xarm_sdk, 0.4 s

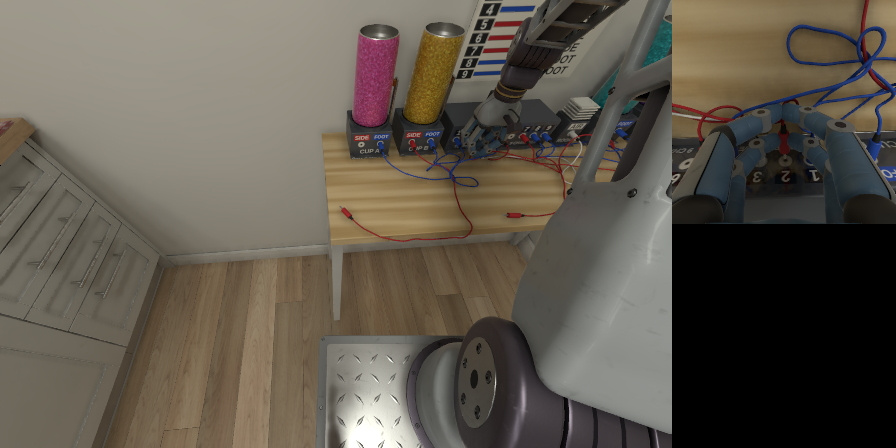R 869 -192 47, 4 0 -100, -7 100 -1, 0, tips 19 -7 144, 18 4 143, -18 10 146, -18 -11 146. Base. Head 0 55. Camera 304 190 493, 58 0 -82, 0 -100 0
arm.set_servo_cartesian([869.4, -192.2, 47.3, -179.7, 2.2, -176.2])
arm.set_gripper_position(0)
arm.move_thumb(19.2, -6.7, 144.2)
arm.move_index(18.4, 3.6, 143.3)
arm.move_middle(-18.4, 10.2, 145.7)
arm.move_ring(-18.4, -11.3, 145.7)
base.move(0.0, 0.0, 0.0)
head.move(0.0, 54.8)

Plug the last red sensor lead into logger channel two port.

arm.set_servo_cartesian([879.8, -190.8, 47.8, -179.7, 2.2, -176.2])
arm.move_thumb(18.7, 7.9, 136.2)
arm.move_index(18.4, -16.1, 131.4)
arm.move_middle(-18.4, -17.6, 130.5)
arm.move_ring(-18.4, 16.7, 130.7)
